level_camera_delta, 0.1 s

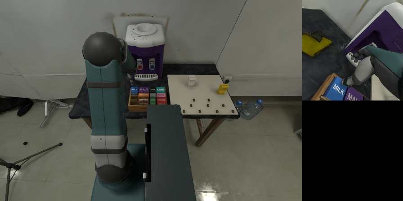R -131 630 680, 0 100 0, 0 0 100, 72, tips 15 4 124, 24 90 125, 6 90 125. Base. Head -90 52. Camera 1533, 0 79 61, 100 0 0

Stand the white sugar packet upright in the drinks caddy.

R500500500500500500501t500499500i500500500m500500500 B499500500 E501500
